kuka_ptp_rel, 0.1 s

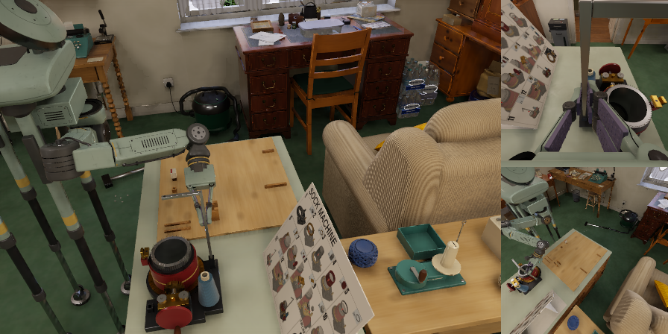R joints 93 110 -90 116 -124 103 110, 586 -445 206, -1 -82 -57, -100 1 0, 8. Torso joints 610. Base. Camera 617 -1242 942, 10 80 -59, 98 -17 -5

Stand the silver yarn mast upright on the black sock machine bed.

PTP_REL {A1 -0.03, A2 -0.18, A3 -0.28, A4 0.11, A5 -0.23, A6 -0.06, A7 0.21}
GRIP(0.0)
